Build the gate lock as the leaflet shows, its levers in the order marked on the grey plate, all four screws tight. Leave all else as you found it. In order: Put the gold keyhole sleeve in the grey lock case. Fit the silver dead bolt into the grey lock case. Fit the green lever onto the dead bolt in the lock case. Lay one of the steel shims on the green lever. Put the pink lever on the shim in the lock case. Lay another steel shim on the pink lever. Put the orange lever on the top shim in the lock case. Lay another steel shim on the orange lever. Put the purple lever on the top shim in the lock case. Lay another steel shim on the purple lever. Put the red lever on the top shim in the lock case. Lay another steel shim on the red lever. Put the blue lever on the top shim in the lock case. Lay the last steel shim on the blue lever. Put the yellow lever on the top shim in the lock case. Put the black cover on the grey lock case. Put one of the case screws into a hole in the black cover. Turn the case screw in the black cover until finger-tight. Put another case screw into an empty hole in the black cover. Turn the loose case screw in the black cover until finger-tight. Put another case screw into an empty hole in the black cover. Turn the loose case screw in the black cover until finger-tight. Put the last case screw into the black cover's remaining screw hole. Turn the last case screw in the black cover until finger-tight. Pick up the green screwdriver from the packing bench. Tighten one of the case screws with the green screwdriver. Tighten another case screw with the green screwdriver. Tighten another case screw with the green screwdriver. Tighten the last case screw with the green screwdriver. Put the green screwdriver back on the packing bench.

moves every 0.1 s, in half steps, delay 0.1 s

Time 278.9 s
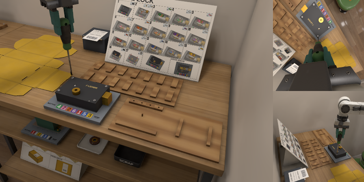C537 R446573425500600500432500427031e377513380

R502500499500388500500
R500498500500388500500
R500500500500388500500
R500500500500388500500e507530493
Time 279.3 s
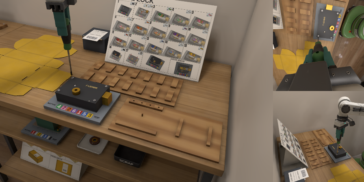C537 R446573425500600500507500400031e378519378

R502500499500388500500
R500498500500388500500e503506501
R499500498500388500500e501498502
R500498500500388500500e499494503
